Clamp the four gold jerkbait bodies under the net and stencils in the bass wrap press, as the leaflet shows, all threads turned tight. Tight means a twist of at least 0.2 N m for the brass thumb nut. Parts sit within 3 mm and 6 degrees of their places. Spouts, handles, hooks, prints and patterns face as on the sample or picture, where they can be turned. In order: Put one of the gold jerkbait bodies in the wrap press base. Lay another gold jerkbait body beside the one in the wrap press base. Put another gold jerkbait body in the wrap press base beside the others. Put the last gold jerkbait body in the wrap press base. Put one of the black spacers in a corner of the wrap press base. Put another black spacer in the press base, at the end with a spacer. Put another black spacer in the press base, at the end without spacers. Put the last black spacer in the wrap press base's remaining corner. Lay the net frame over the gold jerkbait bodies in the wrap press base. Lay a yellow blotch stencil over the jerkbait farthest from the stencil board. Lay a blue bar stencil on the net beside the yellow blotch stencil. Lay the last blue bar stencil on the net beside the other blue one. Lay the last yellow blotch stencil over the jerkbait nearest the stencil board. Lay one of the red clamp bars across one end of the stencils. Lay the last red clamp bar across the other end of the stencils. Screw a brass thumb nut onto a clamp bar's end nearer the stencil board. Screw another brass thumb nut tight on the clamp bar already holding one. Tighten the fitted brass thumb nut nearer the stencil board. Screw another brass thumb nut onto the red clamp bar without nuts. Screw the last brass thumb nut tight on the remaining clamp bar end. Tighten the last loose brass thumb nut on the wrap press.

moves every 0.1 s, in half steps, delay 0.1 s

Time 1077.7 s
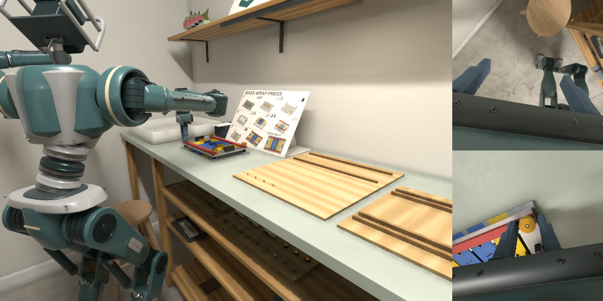C516 R444570548500600499449500586033e487522487 L308524559500600501596500470110e255476505

R498500501500388500500
R500500500500388500500
R500500500500388500500
R500500500500388500500
R500500500500396500500
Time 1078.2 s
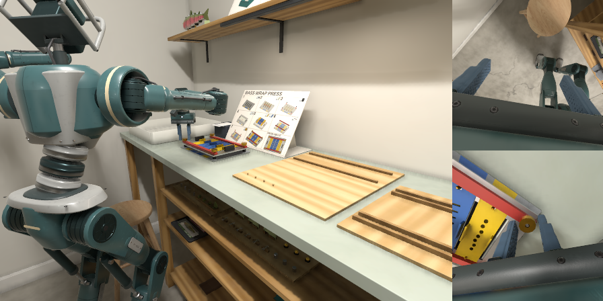C516 R443570548500600499400500500033e487520487 L308524559500600501596500470110e255476505

R500500500500434500500
hold
hold
R500500500500500500500
hold
R500500500500508500479
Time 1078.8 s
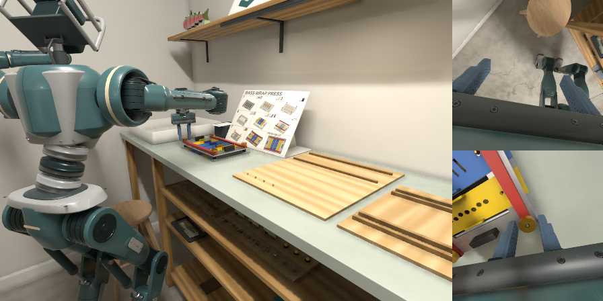C516 R443570548500600499408500461033e488519487 L308524559500600501596500471110e255476505

R500500500500544500500
R500500500500584500500
R500500500500602500500
R500500500500606500500
R500500500500608500500
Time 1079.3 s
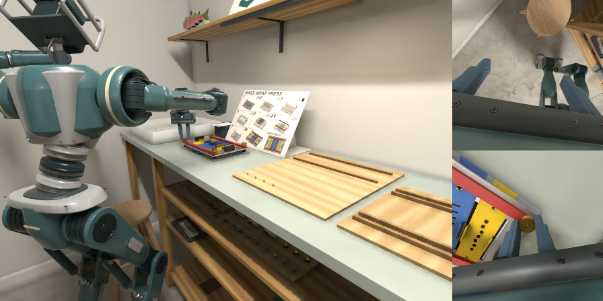C516 R444570548500600499402500520023e487520487 L308524559500600501596500470110e255476505

R500500500500608500500
R500500500500606500500
R500500500500606500500
R498500501499606498500
R498500501499608498500e497500504
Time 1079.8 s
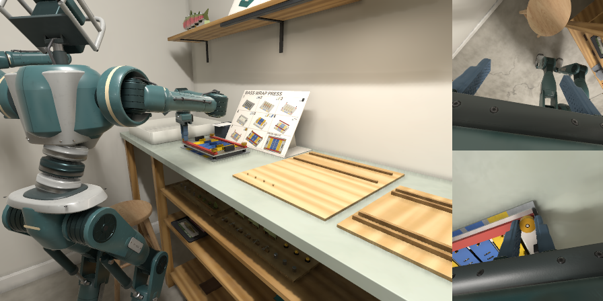C516 R444570548500600499463501593023e487522486 L308524559500600501596500470110e255476505

R498500501500608500500
R498500501500606500500
R498500501500596500500
R498500501500584500500
R499500503500578500500
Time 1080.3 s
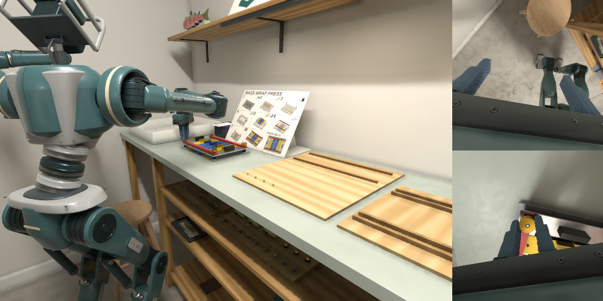C516 R444570548500600499552501585023e487523487 L308524559500600501596500470110e255476505

R499500503500578500500
R499500503502580499500
R499500503502580499500
R499500503500578500500
R501500502500578500500
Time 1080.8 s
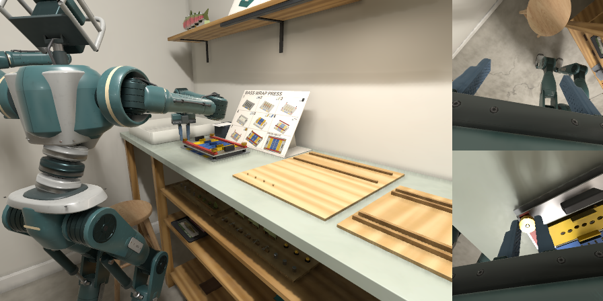C516 R444570548500600499596501529023e487525487 L308524559500600501596500470110e255476505

R501500502502578499500
R501500502501580497500
R501500502499580498500
R501500502500576500500
R501500502500558500500
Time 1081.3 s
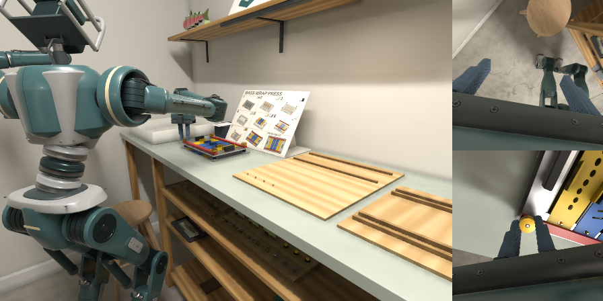C516 R443570548499600499591500460023e486526487 L308524559500600501596500471110e255476505

R501500502500538500500
R501500502500528500500
R501500502500528500500
R501500502499528498500
R501500502499528498500
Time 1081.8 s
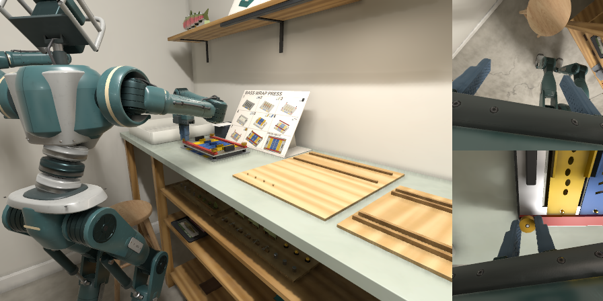C516 R443570548499600499573500432023e486527487 L308524559500600501596500470110e255476505

R501500502500528500500
R500500500500498500500
hold
R500500500500492500500
hold
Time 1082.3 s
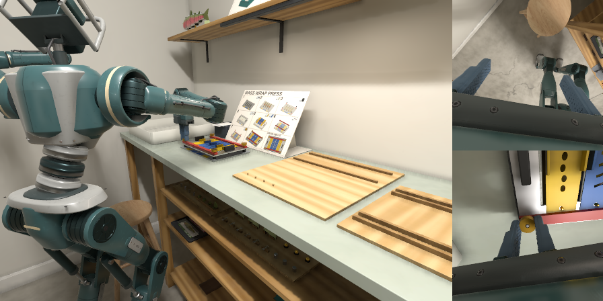C516 R443570548499600499568499427023e486528487 L308524559500600501596500471110e255476505

hold
R500500500500516500500
R500500500500530500500
R500500500500524500500
hold
R500500500500504500500
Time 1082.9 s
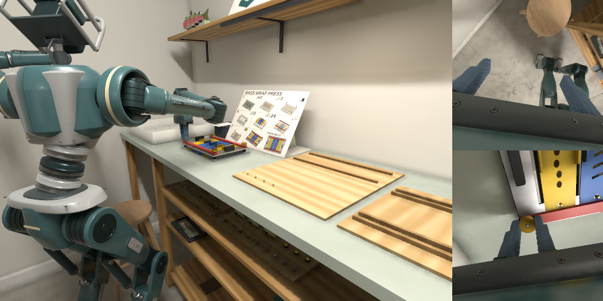C516 R443570548499600499559499419023e486528487 L308524559500600501596500471110e255476505

hold
R500500500500502500510
hold
hold
hold
